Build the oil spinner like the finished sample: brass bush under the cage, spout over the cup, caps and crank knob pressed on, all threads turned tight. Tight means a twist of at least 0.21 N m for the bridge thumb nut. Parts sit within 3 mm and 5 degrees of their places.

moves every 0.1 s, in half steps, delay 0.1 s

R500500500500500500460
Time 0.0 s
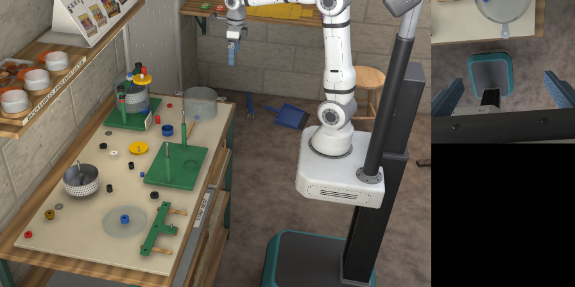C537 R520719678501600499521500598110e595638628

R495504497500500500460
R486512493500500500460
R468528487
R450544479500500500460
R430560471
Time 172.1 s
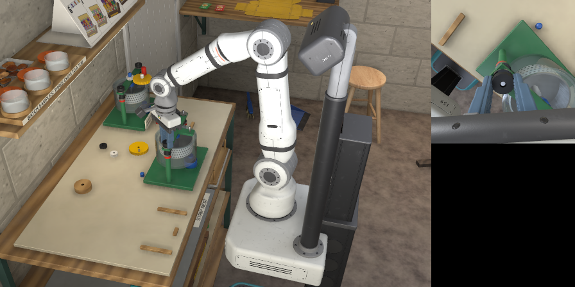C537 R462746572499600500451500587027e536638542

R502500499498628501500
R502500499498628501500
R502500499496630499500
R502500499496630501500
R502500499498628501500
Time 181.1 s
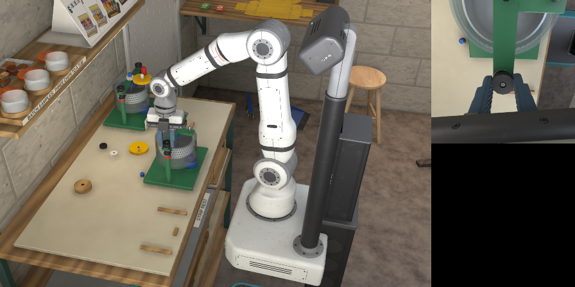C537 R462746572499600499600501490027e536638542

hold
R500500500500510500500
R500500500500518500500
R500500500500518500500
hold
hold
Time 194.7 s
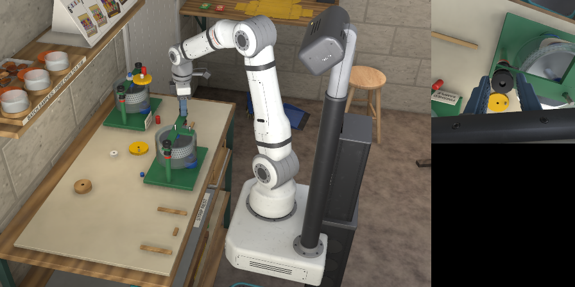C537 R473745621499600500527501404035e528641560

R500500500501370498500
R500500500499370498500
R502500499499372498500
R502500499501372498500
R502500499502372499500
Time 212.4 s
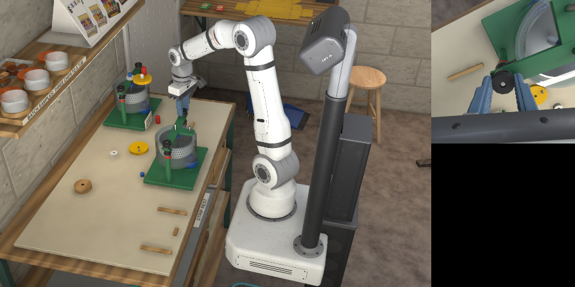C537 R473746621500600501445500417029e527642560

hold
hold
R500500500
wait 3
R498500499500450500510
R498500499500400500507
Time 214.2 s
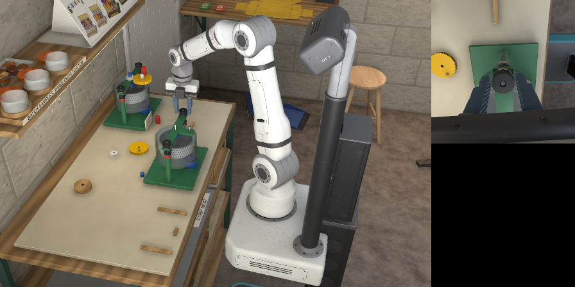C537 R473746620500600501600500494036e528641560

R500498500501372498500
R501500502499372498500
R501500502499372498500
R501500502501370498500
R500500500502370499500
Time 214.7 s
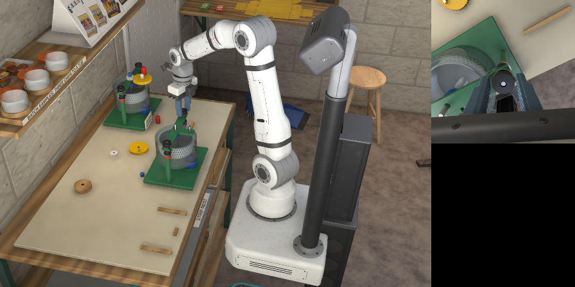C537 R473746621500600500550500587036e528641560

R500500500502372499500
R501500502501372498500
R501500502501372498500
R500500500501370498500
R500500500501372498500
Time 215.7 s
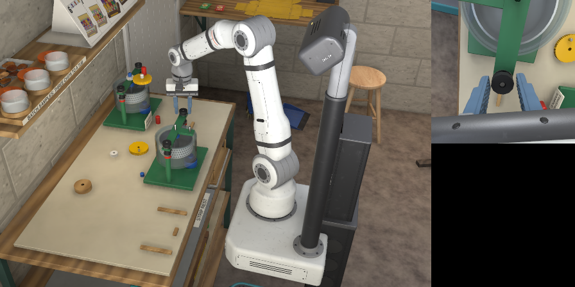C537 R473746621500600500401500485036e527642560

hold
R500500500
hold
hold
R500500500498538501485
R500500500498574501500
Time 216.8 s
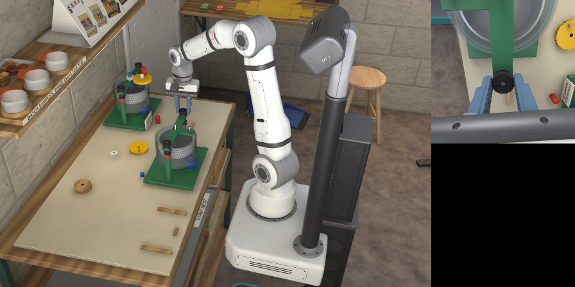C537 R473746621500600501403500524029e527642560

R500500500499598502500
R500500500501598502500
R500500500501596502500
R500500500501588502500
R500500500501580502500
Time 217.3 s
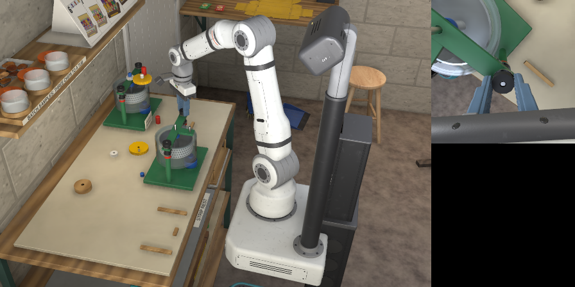C537 R473746621500600500453500588029e527642560

R500500500501576502500
R500500500501576502500
R500500500501576502500
R500500500501576502500
R500500500501576502500
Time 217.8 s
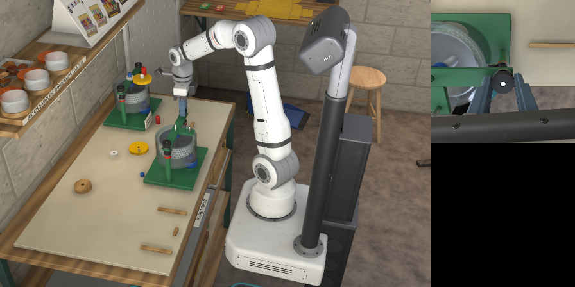C537 R473746621500600500519500598029e527642560

R500500500501576502500
R500500500501576502500
R500500500501576502500
R500500500499576502500
R500500500499576502500
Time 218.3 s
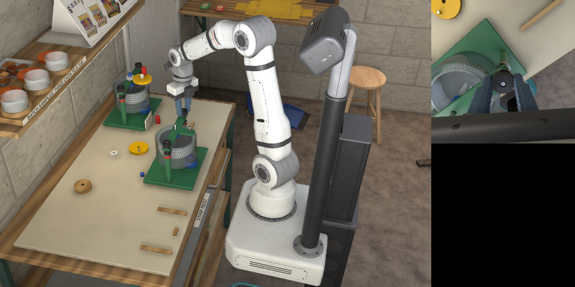C537 R473746621500600501576499565029e527641560

R500500500499576502500
R500500500499576502500
R500500500499576502500
R500500500499574502500
R500500500500480500500
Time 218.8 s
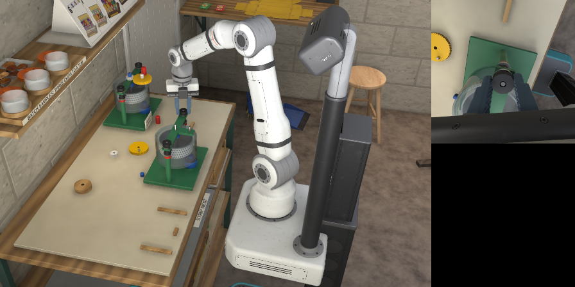C537 R473746621500600500600500505029e527642560

hold
hold
hold
hold
R500500500500510500500
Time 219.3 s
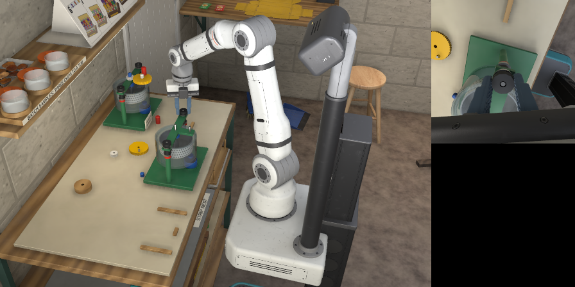C537 R473746621500600500599500514029e527642560

R500500500500520500500
R500500500500518500500
hold
hold
R500500500500516500500
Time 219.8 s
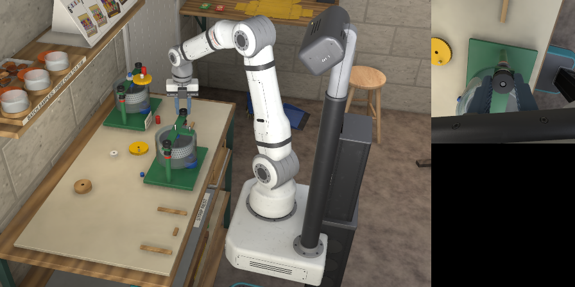C537 R473746621500600500600500505029e527642560

R500500500500526500500
R500500500500522500500
hold
R500500500500504500500
hold
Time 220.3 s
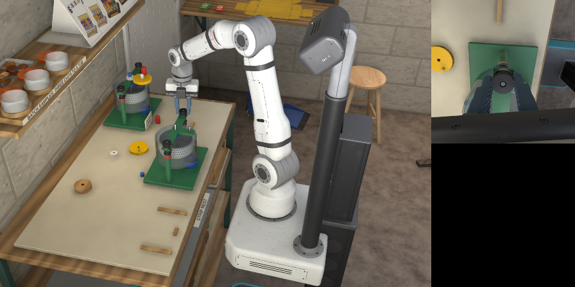C537 R473746621500600500600500493029e527642560

hold
R500500500500502500510
hold
hold
hold
hold
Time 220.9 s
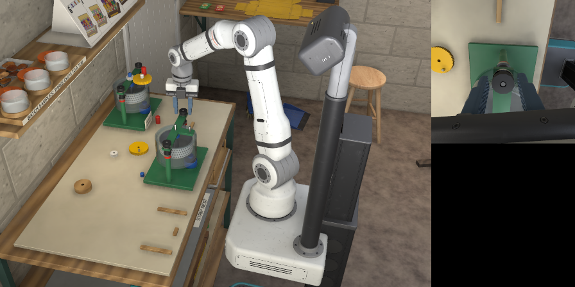C537 R473746621500600500600500492039e527642560

hold
R500498500
hold
R500490500
R500480500
R489470499500496500500
R474466497500486500500
R449476496500472500500
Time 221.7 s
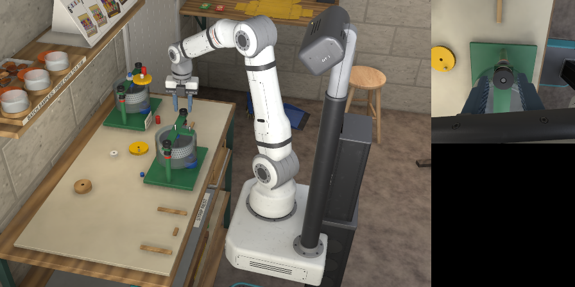C537 R472743621500600500600500492039e528641559

R429496491500458500500
R412522490500448500500
R402548491500444500500
R397566490500444500500
R395576490500442500500
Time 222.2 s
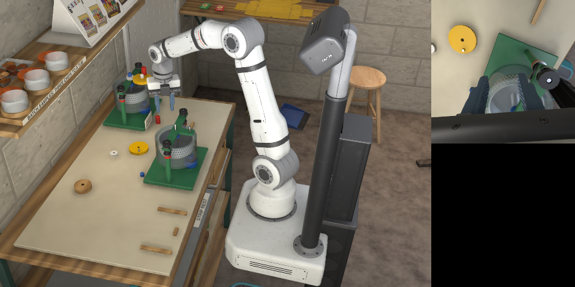C537 R454744619500600501596500528039e518645563

R395578488500442500500
R395578488500442500500
R395578488500442500500
R395576490500440500500
R402572491501444502500
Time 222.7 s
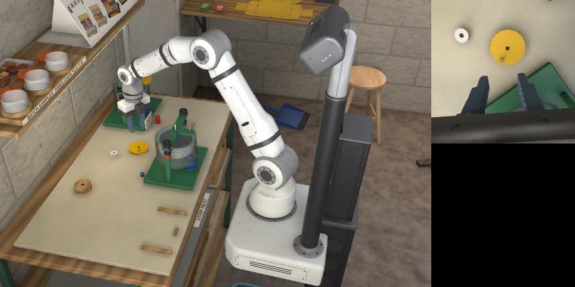C537 R428763616501600500570499572039e495659571

R414564491501452502500
R434548494501464502500
R455532496501476502500
R477516498501486502500
R491506498
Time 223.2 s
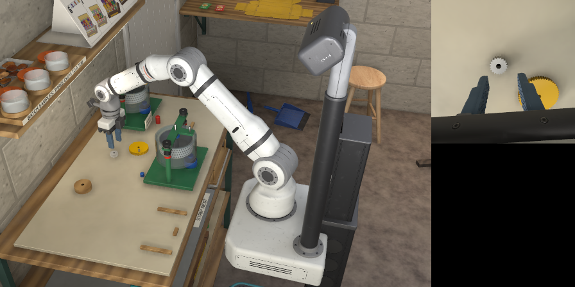C537 R408778614501600500538499592039e480674574

R498500501500498500500
hold
hold
hold
hold
R502498499
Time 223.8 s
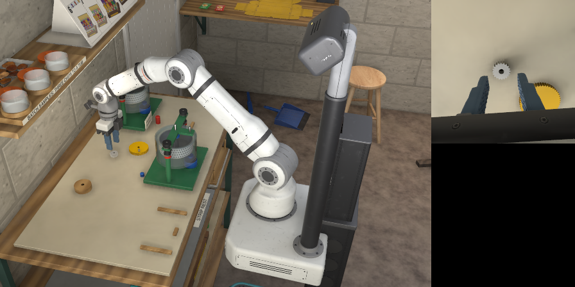C537 R407779613500600500536499593039e479675574

hold
hold
hold
R500510500
R500522500
R500538500
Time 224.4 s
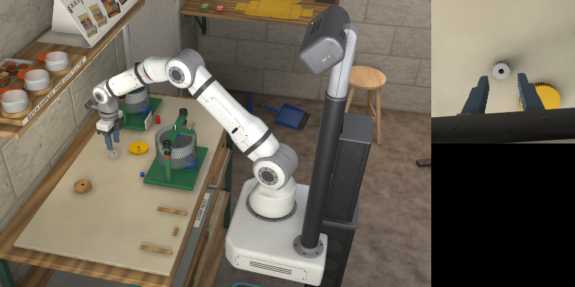C537 R407780613500600500536499593039e479675574

R499548498
R499544498
R500530500
R500514500
R500508500
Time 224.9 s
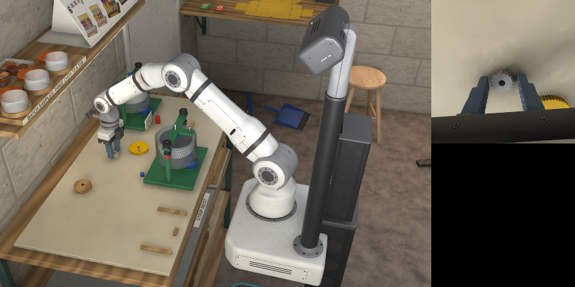C537 R407789613501600500536499593039e476679576

hold
hold
hold
R500500500498500501483
hold
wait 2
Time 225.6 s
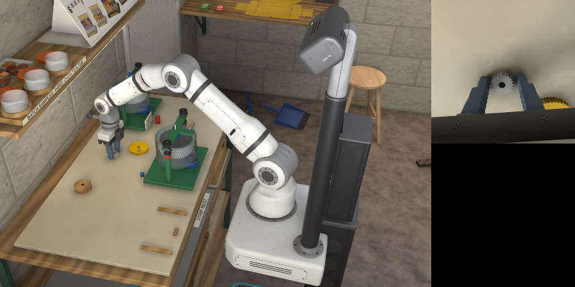C537 R407790613500600500536500593035e475680576

hold
R502498499500500500494
hold
hold
R500500500
hold
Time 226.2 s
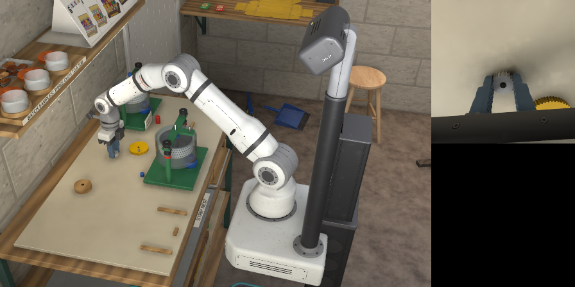C537 R407790613500600500536500593025e476680576

R500494500
R502482499
R510462497
R525442493
R547426489
R572418482500498500500
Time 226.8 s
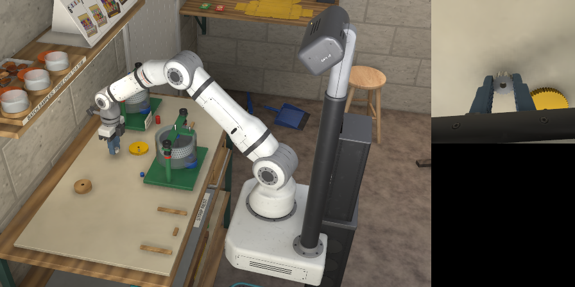C537 R409783613500600500536500593025e479675575

R588418475
R596418473500496500500
R596420473499496498500
R596420473499496498500
R598420472
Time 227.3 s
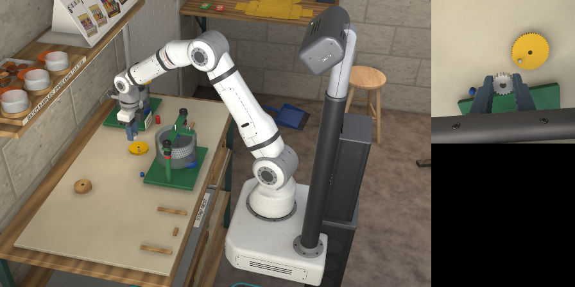C537 R430763607499600500533500594025e498655567

R598418472499496498500
R596418473
R595420475499496498500
R588426475
R579434478499498498500
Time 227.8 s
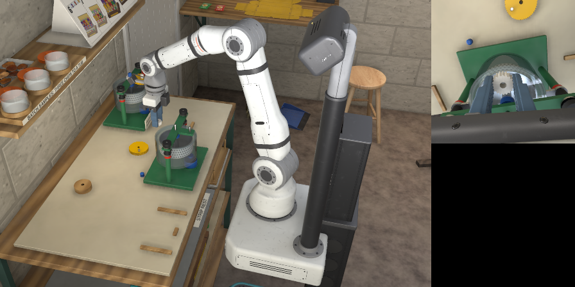C537 R454743600500600500531500595025e523641554

R562450482499498498500
R540466488
R521482494
R508492498
hold
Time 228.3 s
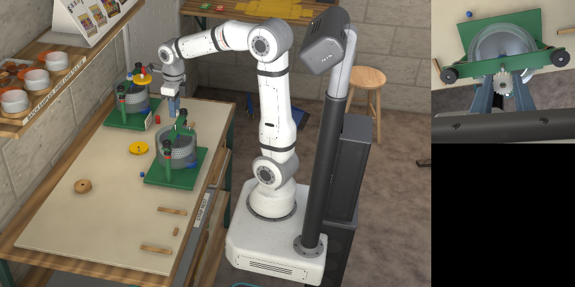C537 R468731596500600500530500595025e537638545

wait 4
R498500501
hold
hold
hold
R500510500
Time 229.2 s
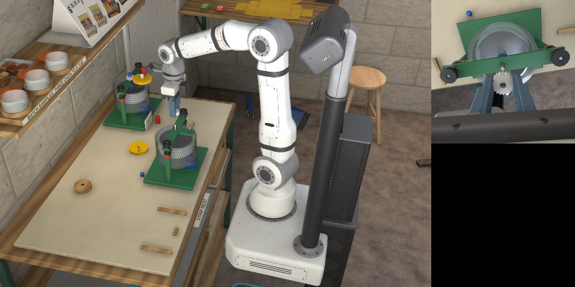C537 R468731596500600500530500595025e537638545

R500520500
R500536500
R499546498
R499542498
R500530500502500499500
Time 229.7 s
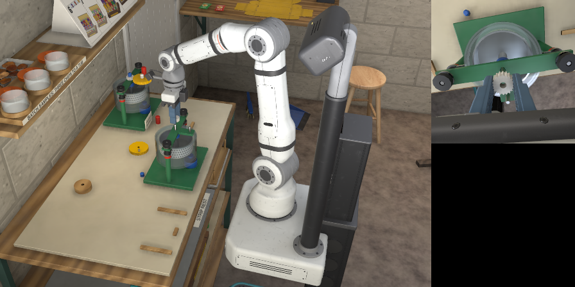C537 R468739596500600500530500595025e535638547

R500520500
R500514500
R500508500
hold
hold
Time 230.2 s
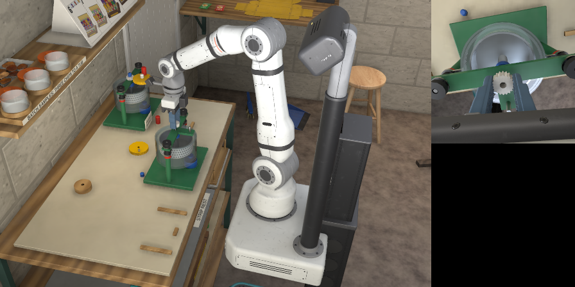C537 R467743596501600501530499595025e533638548

hold
R500506500
R500514500
R500520500
R500518500
R500514500
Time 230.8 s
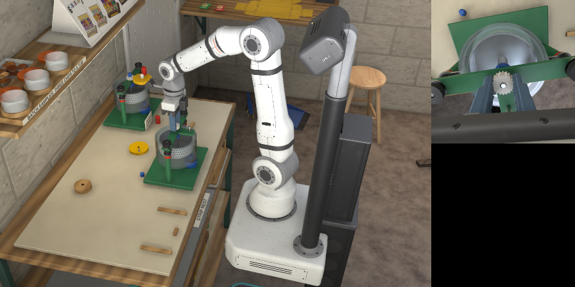C537 R467746596501600501530499595025e532639549

R500508500
hold
hold
R500500500500500500511
hold
hold
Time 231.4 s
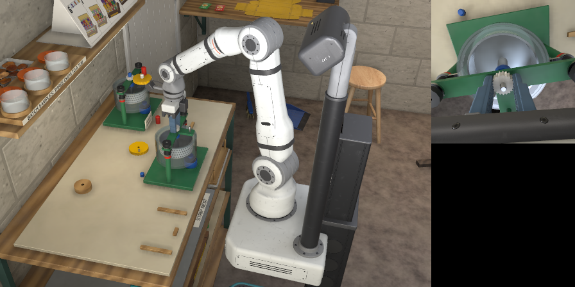C537 R467747596501600501530499595029e531639549

hold
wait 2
R502498499
R502490499
R500478500
R500458500
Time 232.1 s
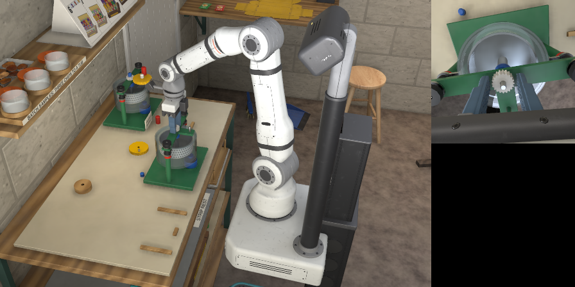C537 R468746596501600501530499595036e531639549

R500440500
R500430500
R500434500
R501450502
R500468500
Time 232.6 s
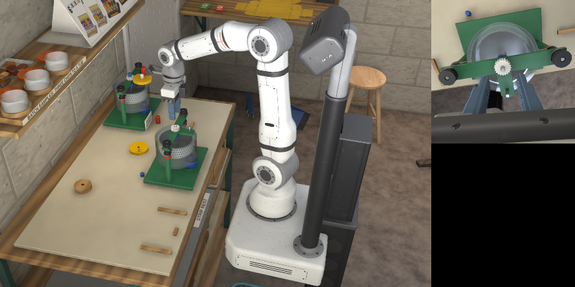C537 R467731596500600501530499595036e537638545

R500484500
hold
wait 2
B499500498
B498500493
B496500485
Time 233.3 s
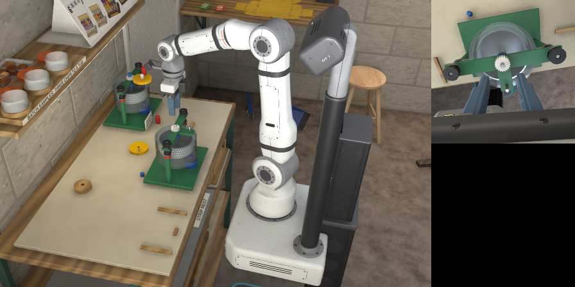C537 R468728596501600501530499595036e538637544

B494500473
R502500501 B491500462
B488500451
B486500440
B484500430
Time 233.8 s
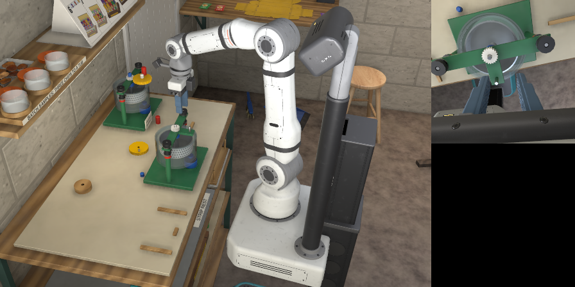C537 R475728601501600501535499594036e542637544

R501500502 B483500420
B481500410
R503500501 B479500401
R502500499500502500500 B478500393
B477500384
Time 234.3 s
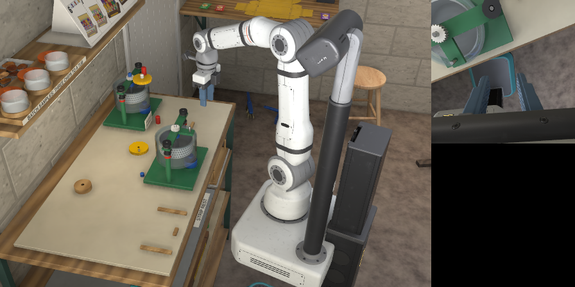C537 R497729612501600500552499586036e553637544

R501500502 B476500377
B474501372
B474501366
B475499363
B473502359
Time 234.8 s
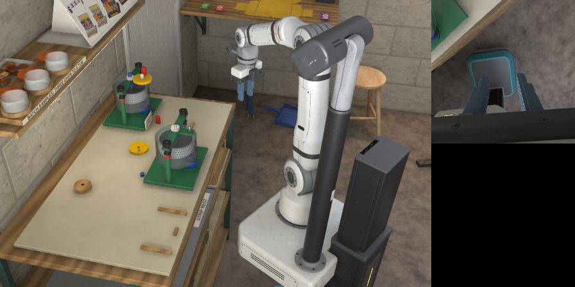C537 R532728621501600500573499568036e567637541

R500498497 B471504360
B474500367
B475500365
B471505369
B474501379
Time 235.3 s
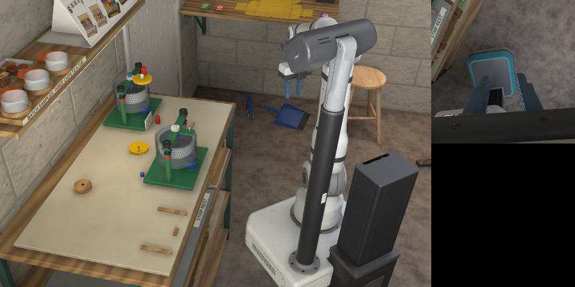C537 R576729624501600499591500540036e582637535

B477496387
R507508515 B477500388
B477502395
B481497408
B483498414
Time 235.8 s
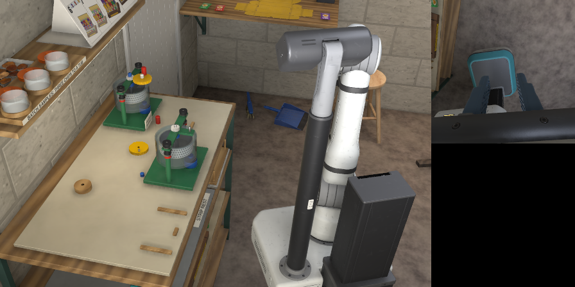C537 R608728610501600500599499514036e592637525

B484500422
R489494491 B488498432
B490497443
R504504506 B491499454
B494498464
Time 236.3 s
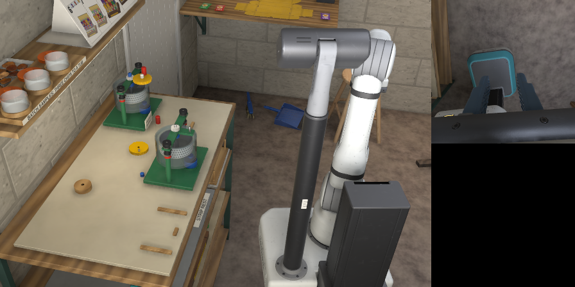C537 R630729601500600499600500496036e598637519

R496498500500498500500
B501497484
R496500500 B506498488
B513497491
B518498493
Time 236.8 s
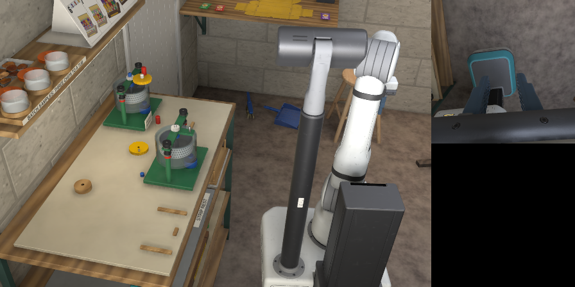C537 R635728598501600499600499491036e599637518

B524498495
B529498497
B535498497
B539499498
B543499496
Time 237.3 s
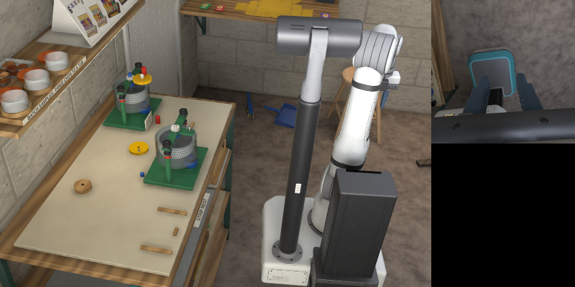C537 R640728609500600499599500487036e601637531

B547499494
B550499491
B553499489
B555499488
B557499488
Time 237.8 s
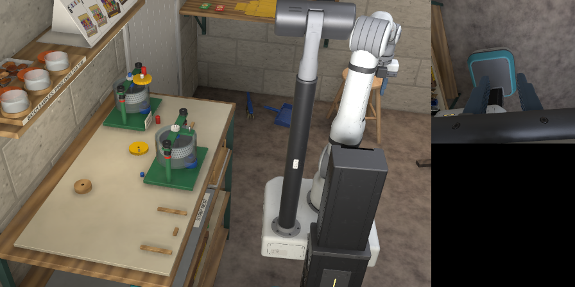C537 R646728631500600499599499484036e604637555

B558499487
B558499485
B558498485
B557498486
B556498487
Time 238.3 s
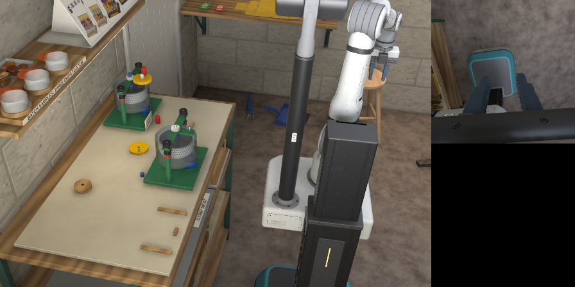C537 R655728658500600499598499479036e610637583

B554498488
B551498489
B548498490
B544498492
B540498494
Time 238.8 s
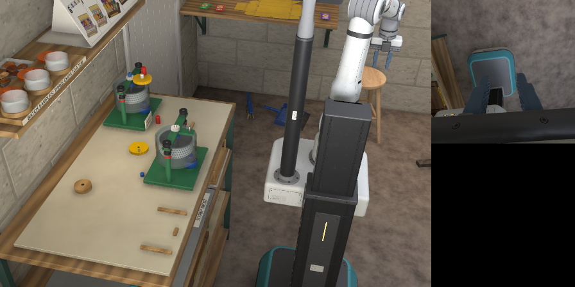C537 R665728682500600499597499475036e616637609

B536498495
B531497497
B526497498
B520497500
B515497502
